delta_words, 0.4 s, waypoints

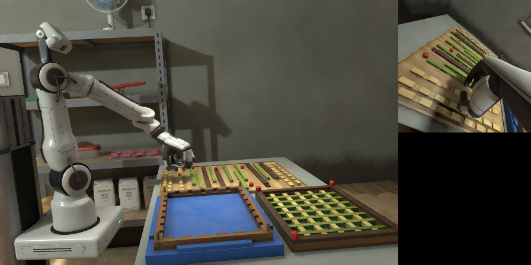R -104 367 1375, 3 100 0, 100 -3 3, 6, tips 24 46 154, 25 85 157, 9 62 105, -14 57 94, -30 55 84. Base. Camera 1171, -1 14 99, 100 6 0

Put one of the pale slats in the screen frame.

R left 2 down 17 ccw 2 tipleft 1 close 1t500501500i499501500m500500501r500500501l500500500 B500500500
